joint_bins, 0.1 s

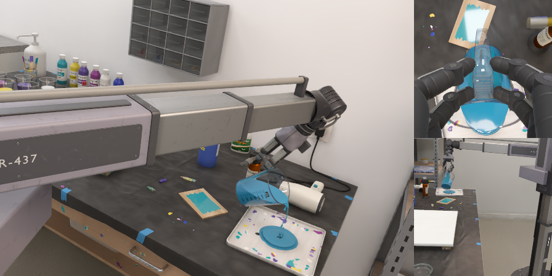R joints -44 197 197 29 -97 -13, 576 670 226, -43 26 -87, 52 85 0, 13, tips 18 -14 145, 18 15 146, -18 18 146, -18 -17 146. Torso joints 909. Camera 416 -352 691, -2 92 -39, 98 9 16

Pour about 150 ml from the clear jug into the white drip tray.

128 128 128 129 127 128 0 128 128 128 128 128 128 128 128 128 128 128 128 128
